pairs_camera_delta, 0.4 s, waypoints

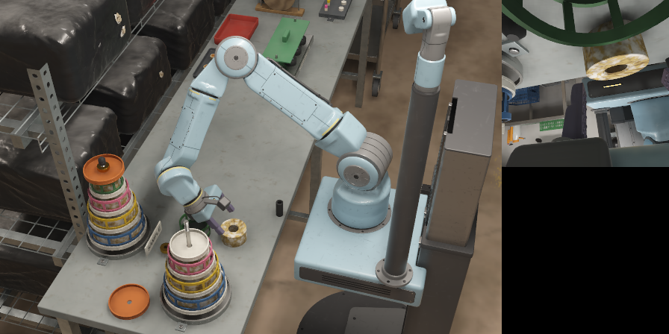R -79 158 1779, 57 70 42, 30 -66 69, 72. Base. Camera 1382, -3 -74 -68

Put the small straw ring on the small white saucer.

position x=+21 y=+25 z=+15 rotation rx=+0.0 ry=+0.0 rz=+0.1 | base forward=+0 left=+0 turn_left=+0.0
